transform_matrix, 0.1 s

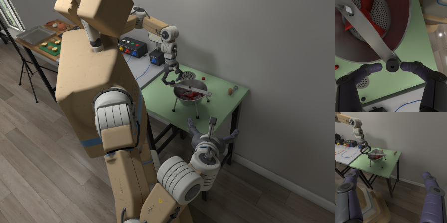R 301 -301 465, 44 80 -41, 84 -53 -12, 126, tips 0 -74 146, 0 74 147. L 327 355 151, 1 0 -100, -98 -21 -1, 33, tips 0 25 130, 0 -24 131. Base. Camera 97 -765 1046, 11 70 -70, 96 -25 -10
right matrix: 0.309 0.841 0.444 0.301 0.288 -0.528 0.799 -0.301 0.907 -0.119 -0.405 0.465; gripper: 0.126; thumb: 0.000 -0.074 0.146; index: 0.000 0.074 0.147
left matrix: 0.209 -0.978 0.006 0.327 -0.978 -0.209 -0.003 0.355 0.004 -0.005 -1.000 0.151; gripper: 0.033; thumb: 0.000 0.025 0.130; index: 0.000 -0.024 0.131
base: 0.000 0.000 0.000

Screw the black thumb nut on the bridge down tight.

right matrix: 0.308 0.841 0.445 0.301 0.288 -0.528 0.799 -0.301 0.907 -0.118 -0.405 0.465
left matrix: 0.207 -0.978 0.007 0.327 -0.978 -0.207 -0.004 0.355 0.005 -0.006 -1.000 0.151; gripper: 0.031; thumb: 0.000 0.023 0.130; index: 0.000 -0.021 0.131
